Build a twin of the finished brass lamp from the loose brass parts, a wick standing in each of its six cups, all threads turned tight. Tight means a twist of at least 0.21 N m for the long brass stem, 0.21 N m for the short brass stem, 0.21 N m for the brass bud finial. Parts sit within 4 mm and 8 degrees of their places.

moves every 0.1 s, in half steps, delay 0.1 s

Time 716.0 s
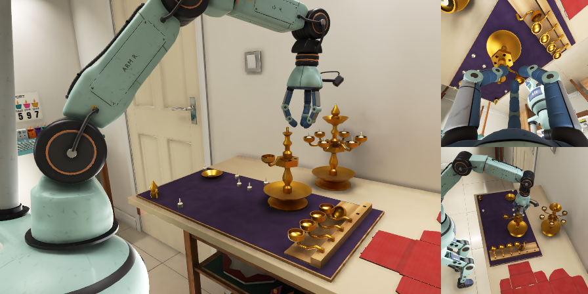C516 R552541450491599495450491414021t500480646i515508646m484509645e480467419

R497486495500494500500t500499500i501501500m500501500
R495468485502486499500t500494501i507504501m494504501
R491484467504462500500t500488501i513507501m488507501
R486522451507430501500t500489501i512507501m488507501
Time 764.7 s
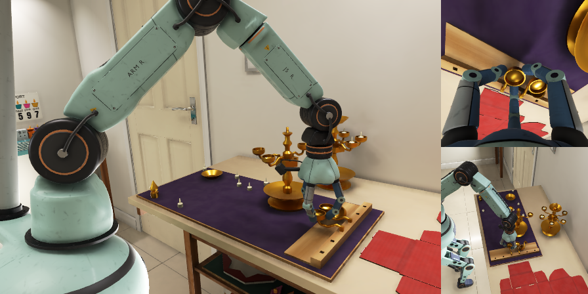C516 R554592417501600500569500573032t500477646i521511646m478512647e490472409

R502454504
R501442506500504500500
R504442514497534499500
R506442523495564498500
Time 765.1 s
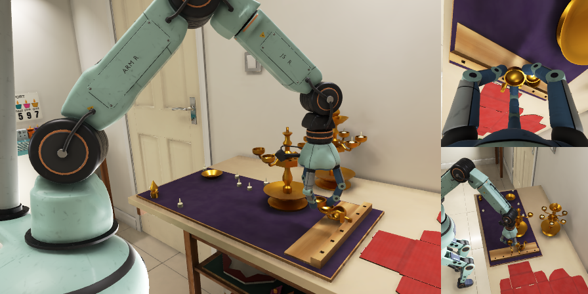C516 R555581418501600500572500569032t500477646i521511646m478512646e485467409

R508446532497578497500
R509448533496582495500
R509450533496582495500
R509448533497582493500i485493493m517492491
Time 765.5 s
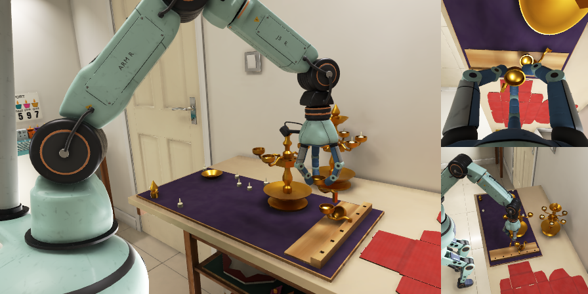C516 R556569425502600495599499517032t500477646i521511646m478512646e481465411

R510448535497584493500
R510450535497582493500
R511452537498582490500
R511450537498584490500
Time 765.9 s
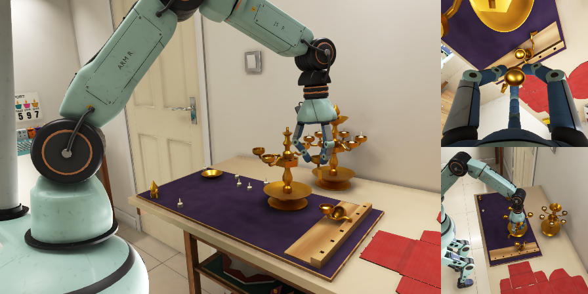C516 R558558432504600491589493456032t500477646i521511646m478512646e479465414

R509450538499584489500
R509452538499584487500i484494493m516491492
R509452538499582487500
R511452537499580487500
